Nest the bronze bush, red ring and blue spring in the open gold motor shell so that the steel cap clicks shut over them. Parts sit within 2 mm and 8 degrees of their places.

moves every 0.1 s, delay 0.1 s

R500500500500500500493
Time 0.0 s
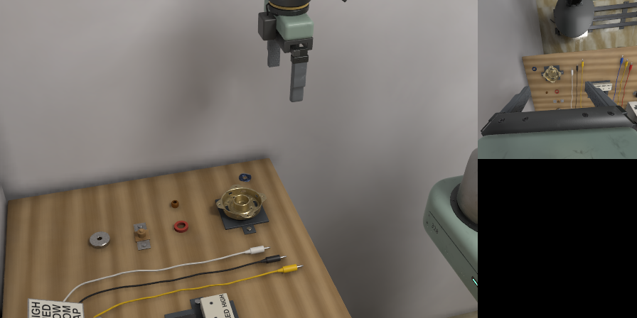C537 R522628476500600500527500404110e603539449

R495507501500504500500
R487517502500510500489
R478528503500517500500
R472535505500522500489
R468539506500525500500
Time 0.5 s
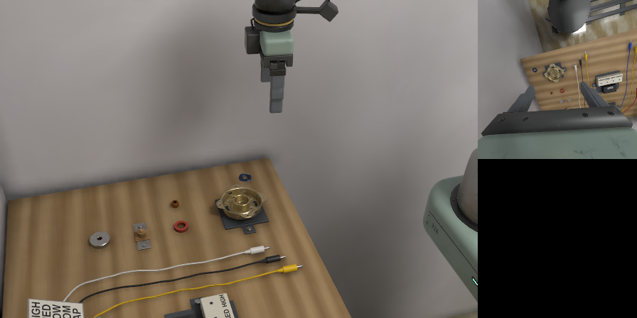C537 R515638477500600500508500400081e594541447

R468540506500525500490
R468540505500525501500
R468540505500525501489
R468540505500525500500
R468540505500525500489
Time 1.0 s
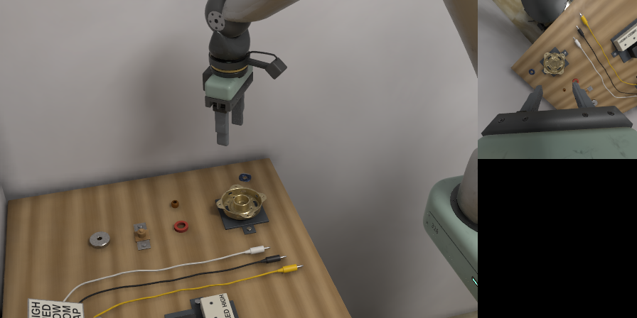C537 R497660480501600500460500408060e566553441

R468540505500525501500
R468540505500525501489
R468540506500525501500
R469540506500525501491
R471539505500524500500e469542498
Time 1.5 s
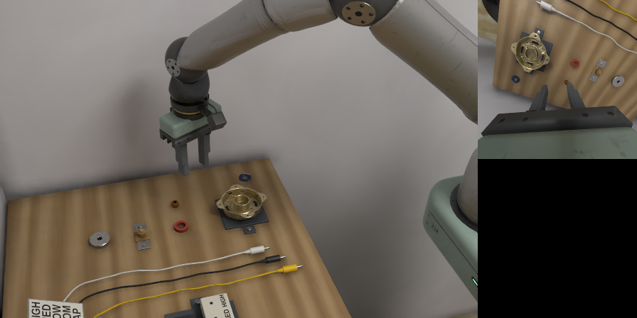C537 R480683483500600500422500438029e544572440

R475538504500521500500
R482534502501514501500
R491527502501506501500
R496516500
R499507500
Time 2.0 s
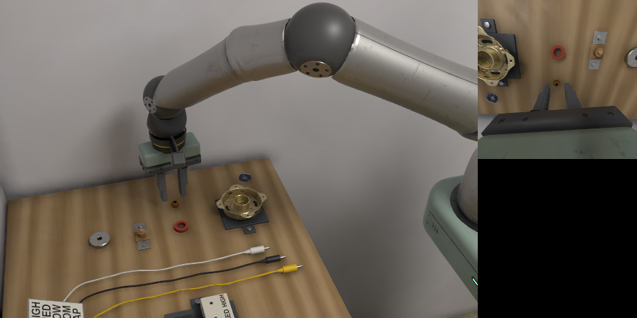C537 R470701484500600500408501461029e531591440

hold
hold
hold
R502501500
R503504501
R502505500
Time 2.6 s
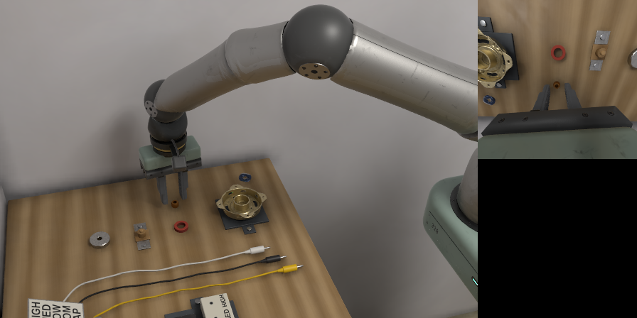C537 R470702485500600500408500461029e530592440

R500505500500500500494
R500505500
R500504500
R500503500
R500501500
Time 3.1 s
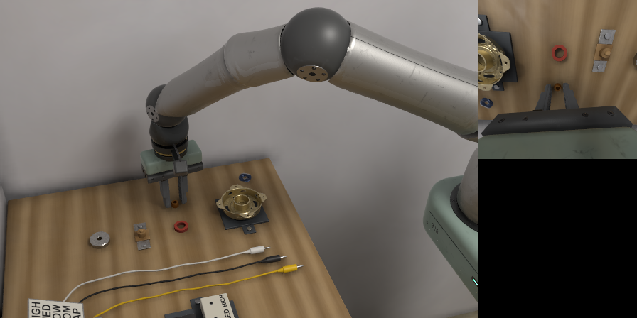C537 R470705485500600500408500461023e530593441

hold
R500500500500500500489
hold
hold
hold
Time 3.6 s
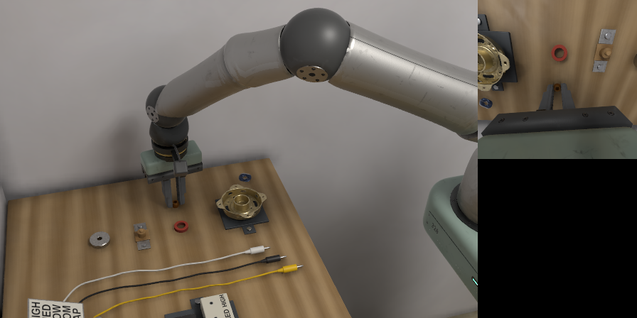C537 R470705485500600500408500461015e530594441

hold
R500500500500500500497
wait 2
R501486500
R505472499
R521471497
R538478496
R547487494
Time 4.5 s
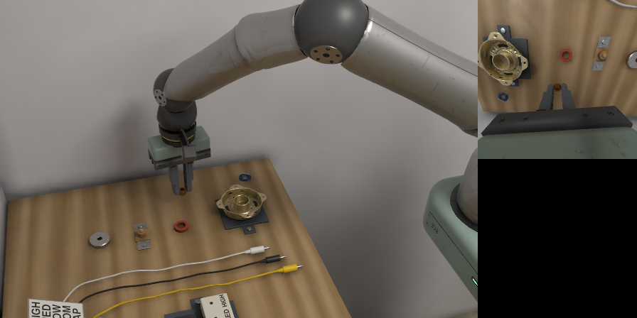C537 R477695484500600500408500461015e534586439

R551496494e522472493
R549502494
R543504495
R529510496
R514514498
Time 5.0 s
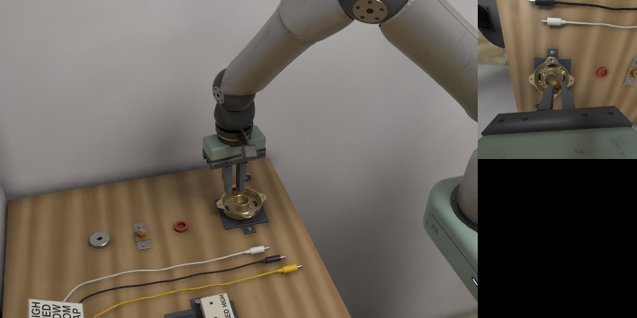C537 R502694481499600500408500461015e546570437

R505511500
hold
hold
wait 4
R499501499
R499502499
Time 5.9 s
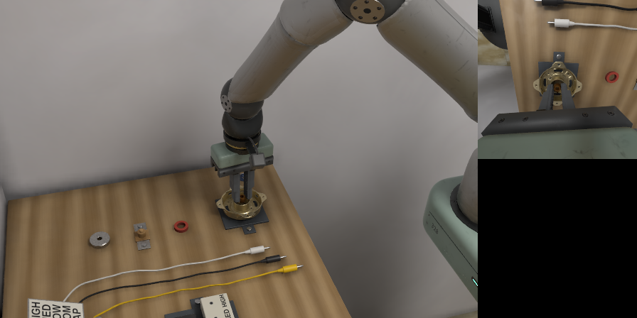C537 R505698481500600500408500461015e545570438

hold
R500501500
hold
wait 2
R500500500500500500511
hold
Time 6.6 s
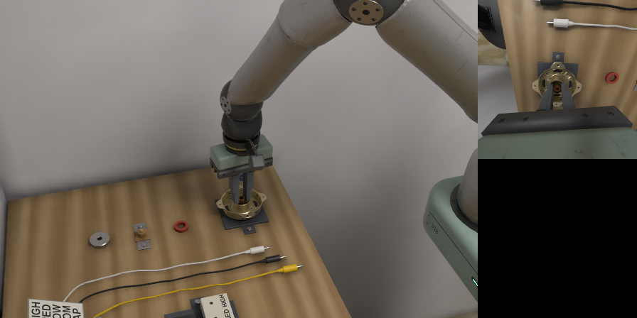C537 R504698481500600500408500461015e545571438

hold
hold
R500497500
R501492500
R501491500
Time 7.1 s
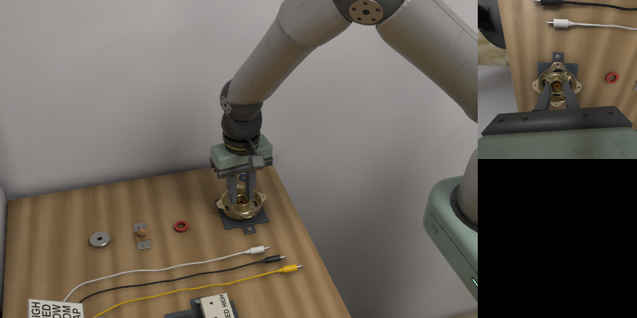C537 R504698481500600500408500461026e545571438

R500495500
hold
hold
R486500495500500500504
R472499489500500500509
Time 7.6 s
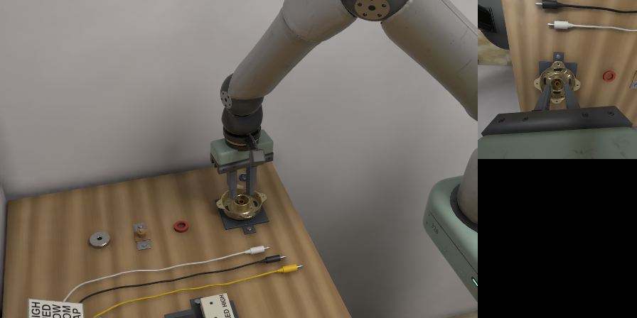C537 R504695481500600500408500461026e547569437

R461499483
R454499481499500500506
R452503481
R456508483e482528489
R471514488e485524492
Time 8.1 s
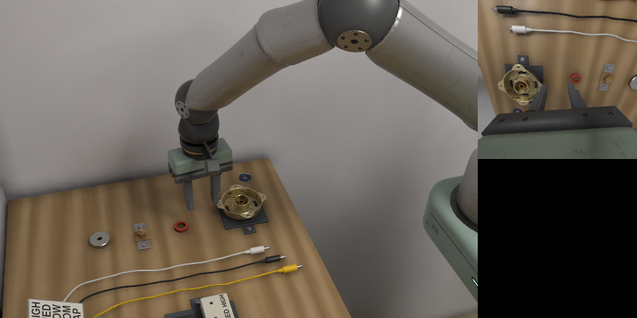C537 R483695472500600500408500461041e540579432

R487518494e490517499
R496513499
hold
hold
hold
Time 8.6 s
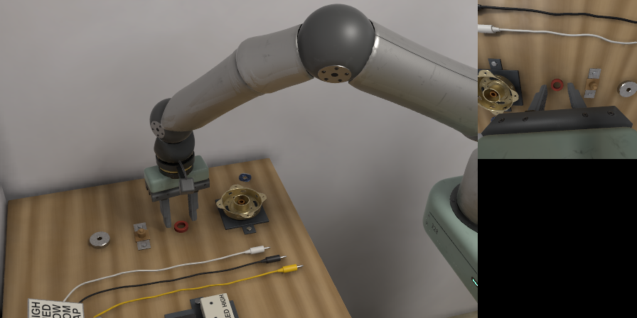C537 R475702468500600500408500461041e535587430

hold
R500504501
R500508501501500500494
R500509500
R501507499
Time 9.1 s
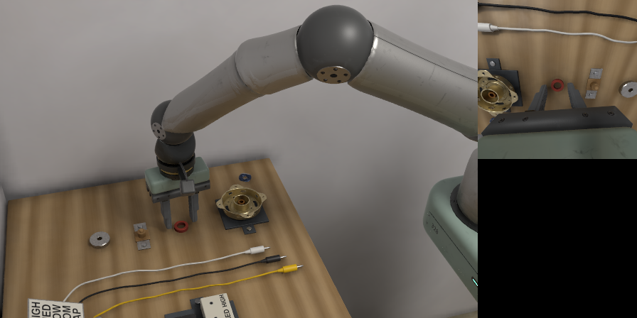C537 R475703469500600500408500461036e534588430

hold
R500501500
R499500500500500500489
hold
hold
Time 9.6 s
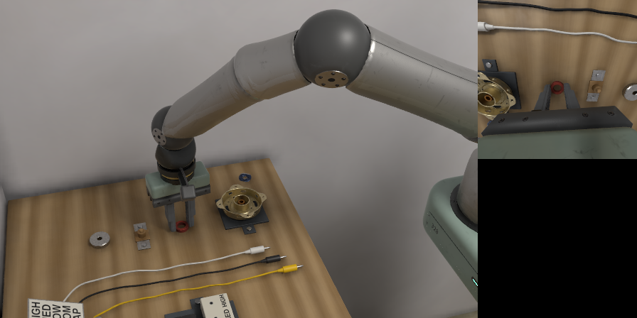C537 R475705468500600500408500461026e534589430

hold
R501487500499500500490
R504475502499500500490
R516472507500500500490
R530477512
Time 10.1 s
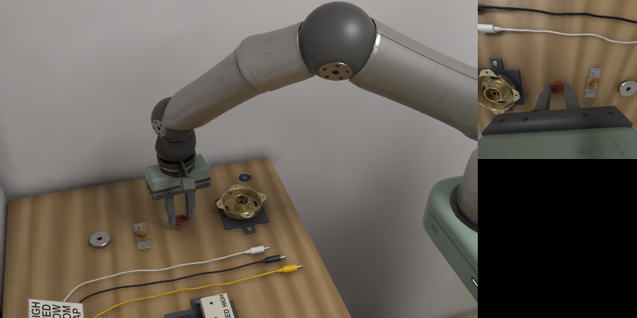C537 R476700469500600499408500461026e536586430

R540486515
R544496517
R543501517
R539502516
R527506511
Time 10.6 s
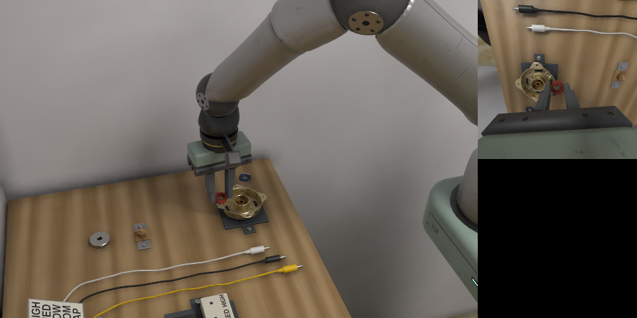C537 R496694477500600500408500461026e545572435

R515510506
R506508502
R502503501
hold
hold
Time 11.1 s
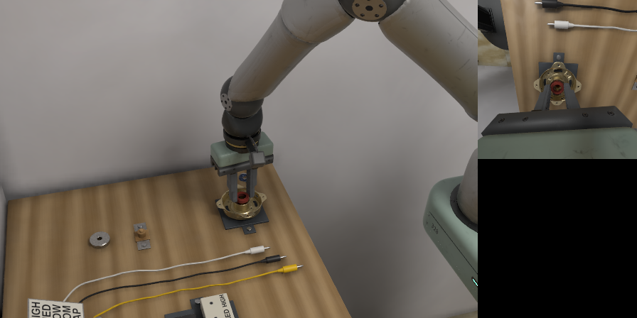C537 R505697481500600500408500461026e546570438

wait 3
R500501500
hold
R500502500
R500502500
R500503500
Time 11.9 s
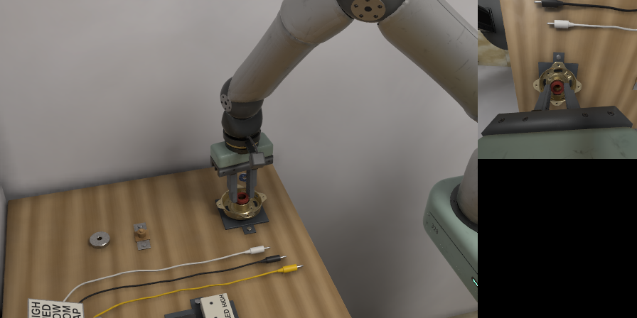C537 R505697481500600500408500461026e546570438

R500503500
hold
hold
hold
R500500499500500500512
hold
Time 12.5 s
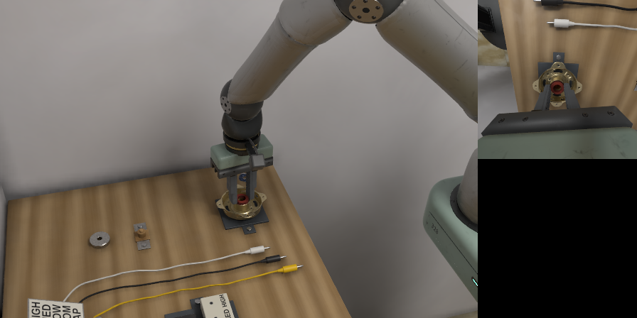C537 R504698481500600500408500461026e545571439

R500500500
hold
R500497500
R500492500e503497495
R500491500
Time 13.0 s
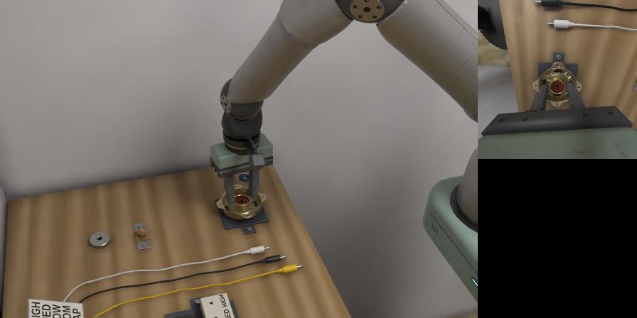C537 R504697481500600500408500461038e546570439

R500495500
hold
hold
R501500512
R502499526
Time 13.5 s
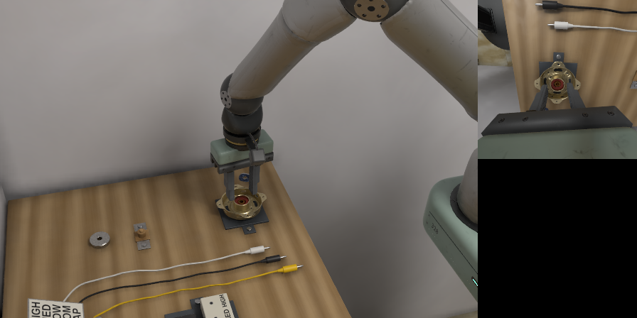C537 R505695481500600500408500461038e547569437

R503499538
R503500545500500500503
R503505545
R503512539
R502517524
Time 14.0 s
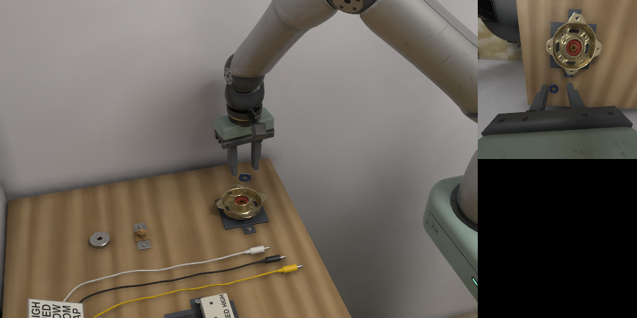C537 R506697503500600500408500461038e543573450

R501518510
R500511502
hold
R500500500
hold
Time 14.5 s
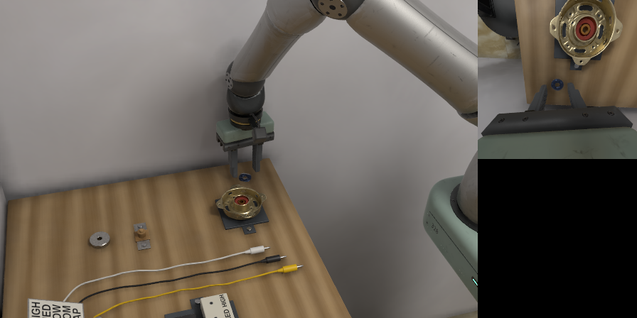C537 R506703508500600500408500461041e540577456

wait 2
R500504500
R500508500500500500493
R500509500
R500507499
hold
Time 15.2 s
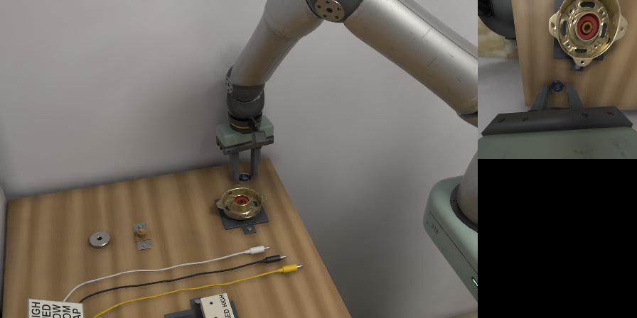C537 R506705508500600500408500461034e538579457

hold
R500500500500500501489
hold
hold
hold
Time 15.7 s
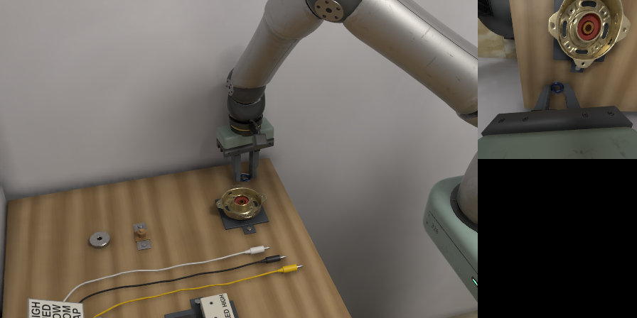C537 R506706507499600500408499461026e538579458

R500489500500500500492
R500478498
R500473487e510484480
R498475474e511483473
R497484463
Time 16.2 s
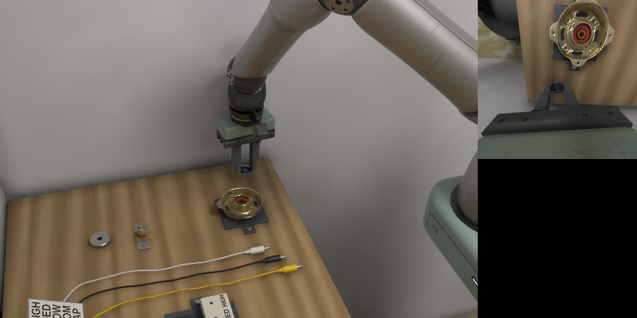C537 R506698505499600500408499461026e542574453

R497494459
R497500459500500499500
R497503463
R498507475
R499510487
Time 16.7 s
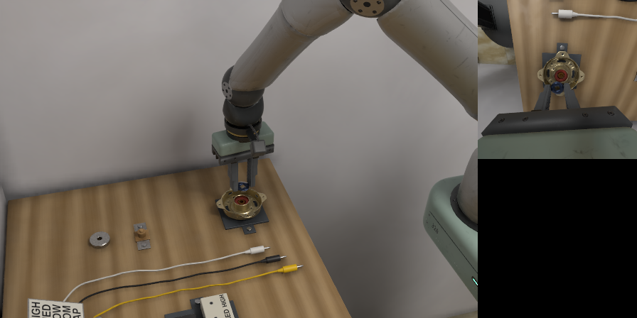C537 R505695484500600500408500461026e546569439

R499507495
R499503499
hold
hold
hold
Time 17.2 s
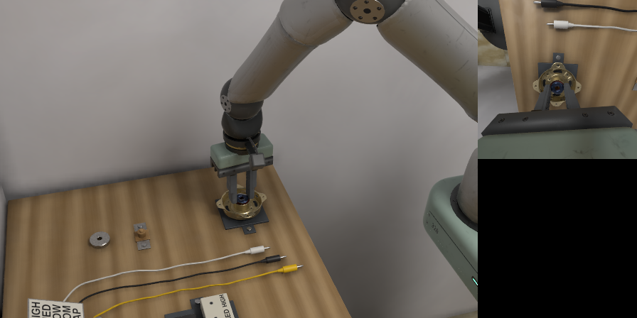C537 R504698481500600500408500461026e545570438

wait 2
R501501500
R501502500
R500502500
hold
R500501500
hold
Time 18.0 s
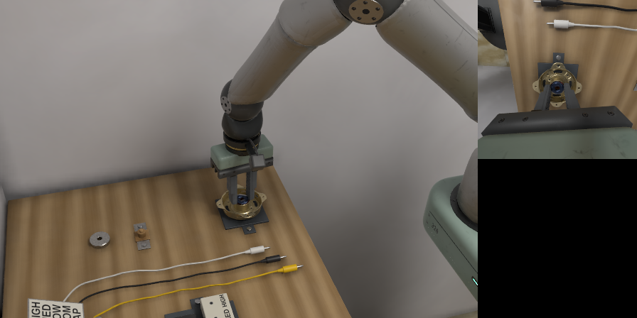C537 R504698481500600500408500461026e545571438

hold
hold
R500500500500500500511
hold
hold
hold
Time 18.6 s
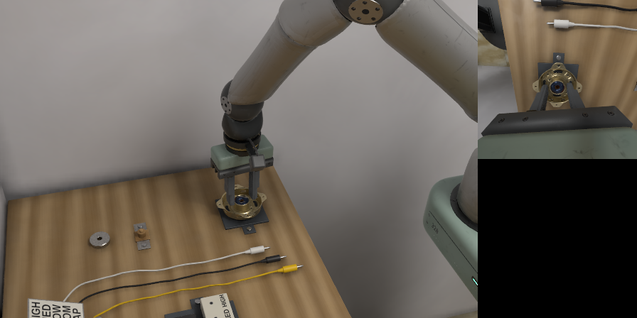C537 R505698481500600500408500461037e545571438

R500497500
R500491500
R500490500
R500495500
hold
hold
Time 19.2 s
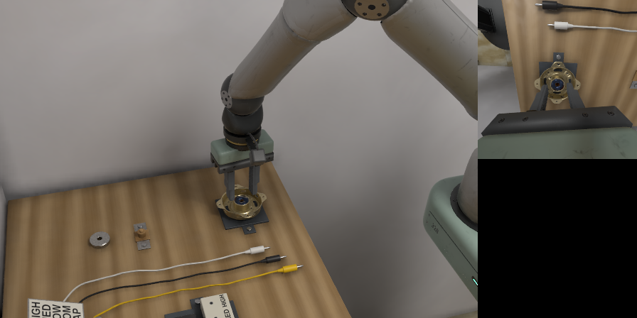C537 R505695481500600500408500461037e547569438

R488500496
R475500492500500500503
R464500488
R457499487500500500504
R454499486
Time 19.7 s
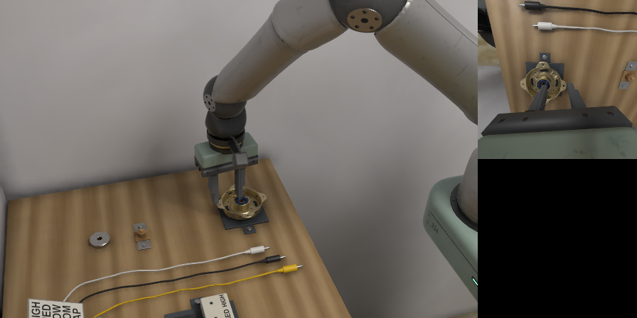C537 R495695477500600500408500461040e543573435

R454500485
R454500485e484526492
R453500486500500501504e484528494
R454499486
R454499487500500500503
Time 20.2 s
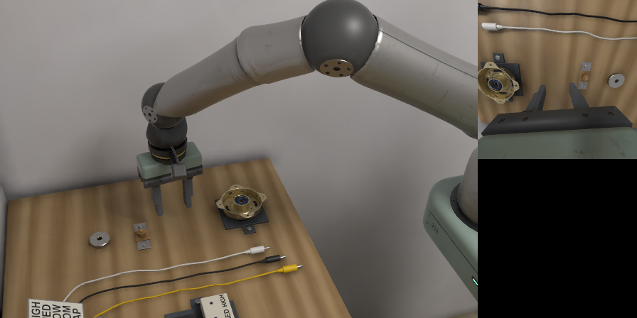C537 R469695469500600500408500461046e535587430

R453499486
R453501485
R456504487
R460509489
R474514492
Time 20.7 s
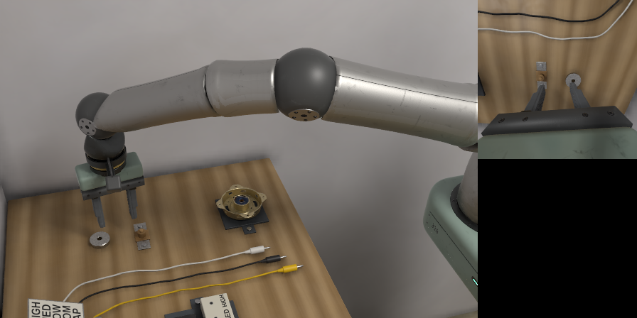C537 R444695461501600500408501461049e525608435

R489516496
R496510499
R498504501
hold
hold
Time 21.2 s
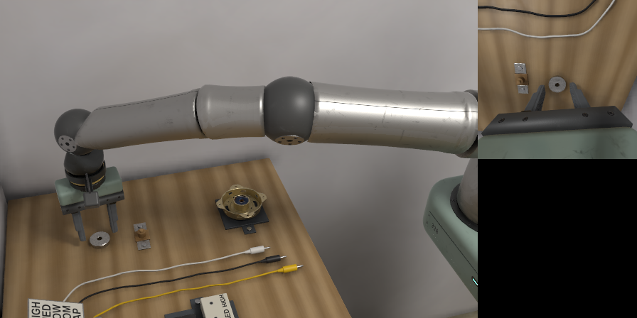C537 R437701459500600500408500461049e522620440

hold
R500505499
R501511499500500500496
R501512500
R500508500
hold
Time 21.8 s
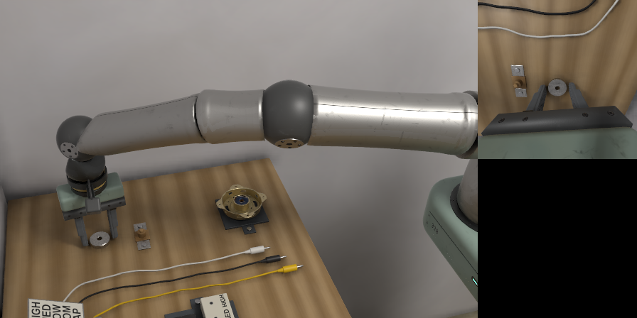C537 R437705458500600500408500461045e522621440

hold
R500500501500500500488
hold
hold
hold
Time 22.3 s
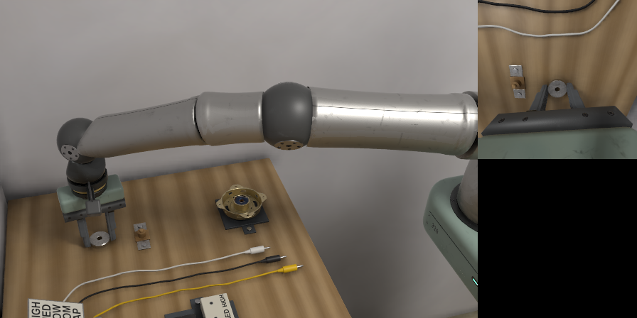C537 R437706459500600500408500461037e522622440

R501487500500500500490
R504473501500500500490
R518470505500500501490
R535477511e515448478
R546486514
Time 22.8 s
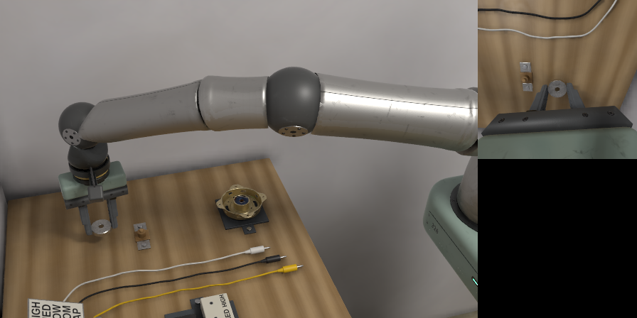C537 R440697460499600500408499461037e524611437

R550496515
R551500516
R551500516
R551500516
R551500516
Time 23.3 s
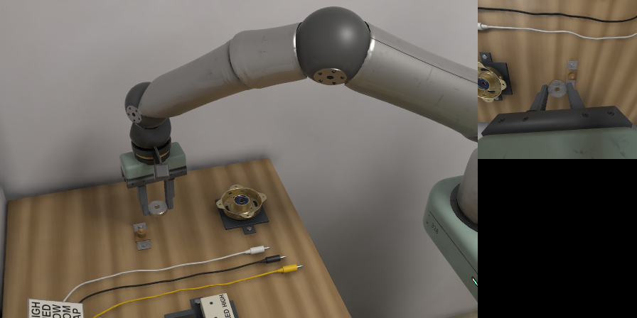C537 R467694468499600500408499461037e535587431

R551500516e516476503
R550500516
R548501515
R544502515
R532506510
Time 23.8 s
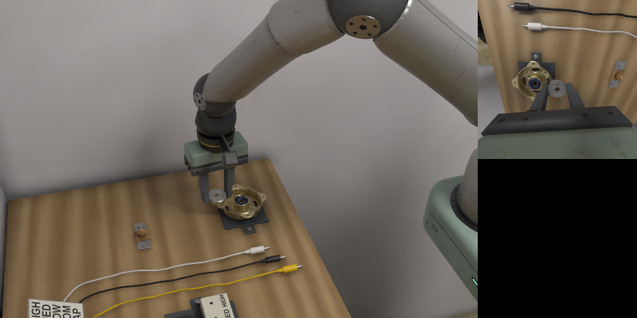C537 R495694478499600500408499461037e544572434

R518510505
R507508502
R502503501
hold
hold
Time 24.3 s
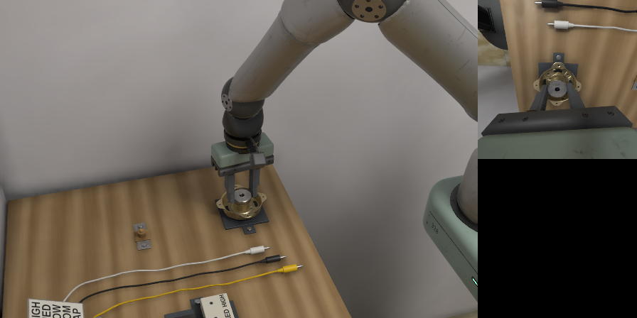C537 R505697481500600500408500461037e546570438

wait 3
R500501500
R500502500
R500503500
R500504500
R500506500
R500507500
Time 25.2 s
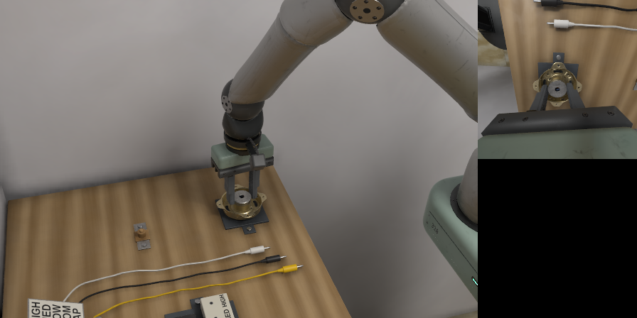C537 R505698481499600500408499461037e545571438

R500507500
R500508500
R500511500
R500513500
hold
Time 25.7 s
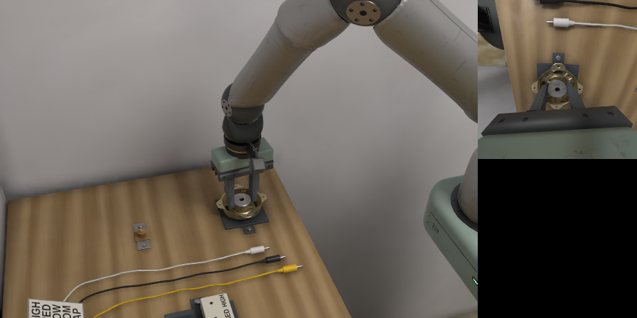C537 R504700481499600500408499461037e544572439

hold
hold
R500504500
R500500500
R500499500
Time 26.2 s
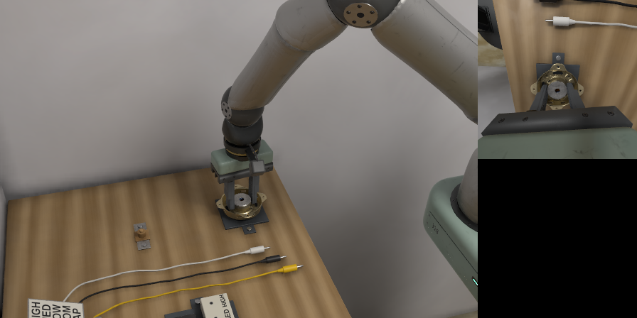C537 R504701481499600500408499461037e544572439

R500498500
hold
hold
R500499500
R500500500500500499511
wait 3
R501498500500500500503
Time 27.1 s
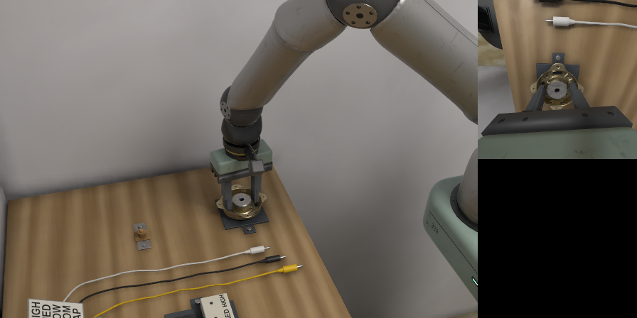C537 R504701481500600500408500461048e543573439

R501486499
R502472499500500500507
R509461497
R514458497
R514468497
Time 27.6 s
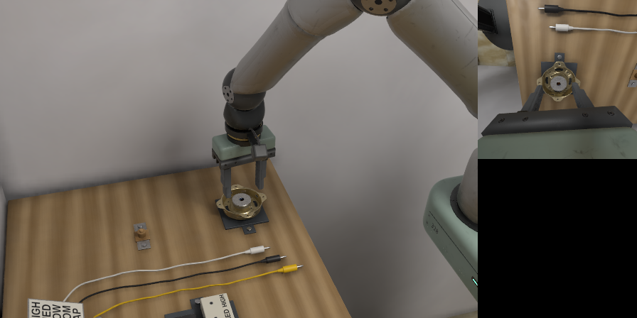C537 R506690480500600500408500461058e550565437

R510481498
R505492499
R501498499500500500503
hold
hold
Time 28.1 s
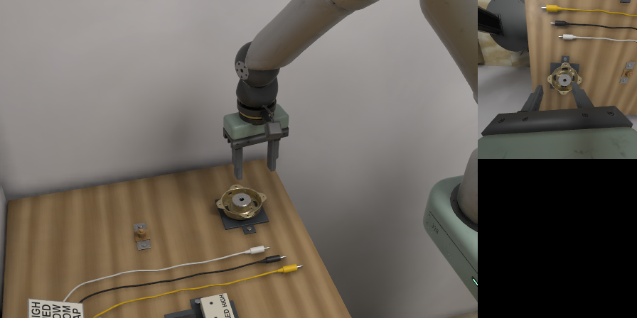C537 R511680479500600500408500461059e559559435

R500500500
hold
hold
hold
hold
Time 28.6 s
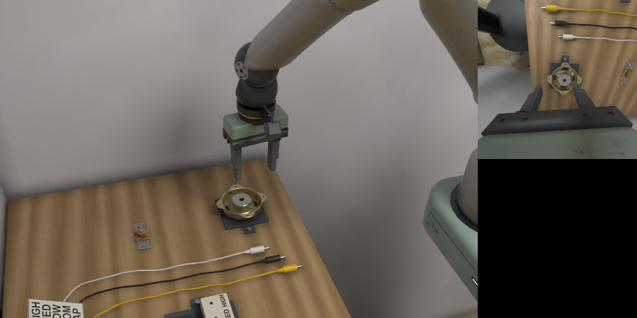C537 R511680479500600500408500461061e559559435

hold
hold
hold
